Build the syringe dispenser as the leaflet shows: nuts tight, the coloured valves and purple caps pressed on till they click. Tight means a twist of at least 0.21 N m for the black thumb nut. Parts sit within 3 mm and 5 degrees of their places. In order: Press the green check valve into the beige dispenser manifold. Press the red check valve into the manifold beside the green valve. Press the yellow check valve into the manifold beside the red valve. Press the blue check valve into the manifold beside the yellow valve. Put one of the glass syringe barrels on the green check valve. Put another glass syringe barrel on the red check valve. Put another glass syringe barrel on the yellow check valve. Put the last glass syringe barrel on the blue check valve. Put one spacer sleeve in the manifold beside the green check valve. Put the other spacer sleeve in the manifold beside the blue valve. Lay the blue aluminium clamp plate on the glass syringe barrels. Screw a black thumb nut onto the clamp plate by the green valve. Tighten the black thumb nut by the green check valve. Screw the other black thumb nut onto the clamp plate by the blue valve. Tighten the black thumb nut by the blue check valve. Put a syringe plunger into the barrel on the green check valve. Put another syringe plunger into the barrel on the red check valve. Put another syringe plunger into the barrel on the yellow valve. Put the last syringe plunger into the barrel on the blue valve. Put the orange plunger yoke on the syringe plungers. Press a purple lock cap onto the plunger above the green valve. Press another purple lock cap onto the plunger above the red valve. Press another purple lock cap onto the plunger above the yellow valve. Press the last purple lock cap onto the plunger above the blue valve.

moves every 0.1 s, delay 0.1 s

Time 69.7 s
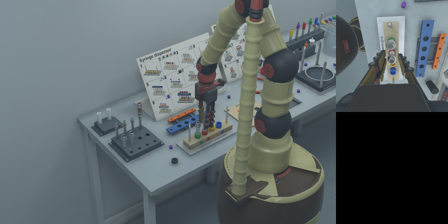C537 R536841691501600499441501581035e568684643

R496467499
R488469497
R472477496
R458486495
R449495494
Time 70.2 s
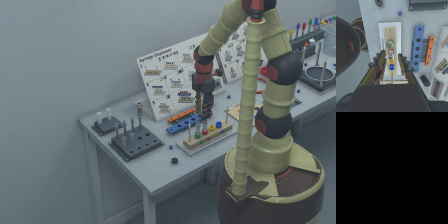C537 R528827690501600499441501581035e568680636

R446499493
R446501492500500501500
R447501492
R447501492
R446501492
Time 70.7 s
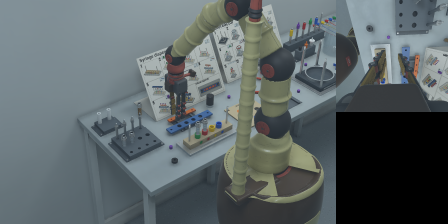C537 R500827687501600499441501581035e554685639

R445502492
R445502493
R446504493501500502500
R448507493
R455516493
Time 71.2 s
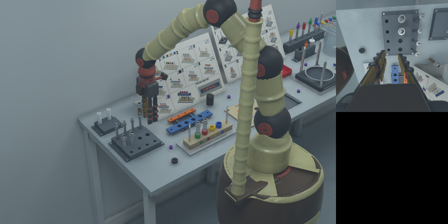C537 R471829683501600500441500581035e537693641

R464523494
R478525497
R491520499
R500511500
hold
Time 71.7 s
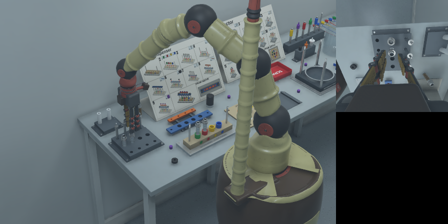C537 R457840682501600500441500581035e526701644

hold
hold
hold
hold
R501499500
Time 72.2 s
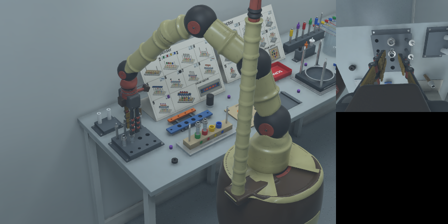C537 R457840682500600500441500581035e526701644

R501499500
hold
hold
R501505499
R502512499
R502516499
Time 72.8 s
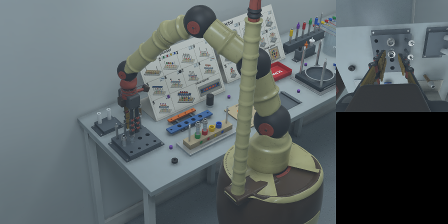C537 R457842682500600500441500581035e525703645

R501515500
R501512500
R502509499
hold
R502500499
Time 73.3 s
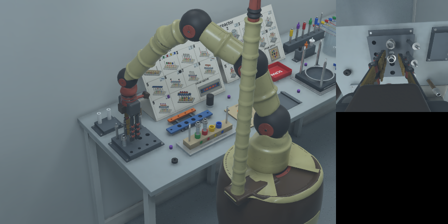C537 R457850682500600500441500581035e523706646

hold
R502498500500500500465
hold
hold
hold
hold
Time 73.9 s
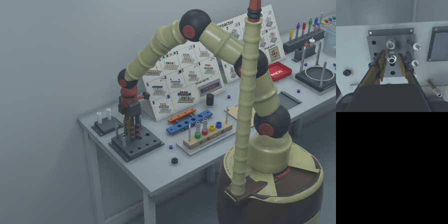C537 R457850682500600500441500581032e523706646

hold
hold
hold
hold
hold
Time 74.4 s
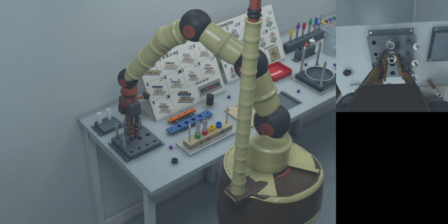C537 R457850682500600500441500581022e523706646

hold
hold
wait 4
R502487499
R502475499
R502463500
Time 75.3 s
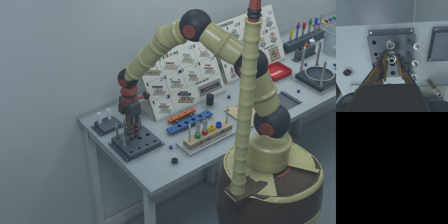C537 R457847681500600500441500581022e525703645

R505459500
R515459503
R529465506
R544475508
R552482510
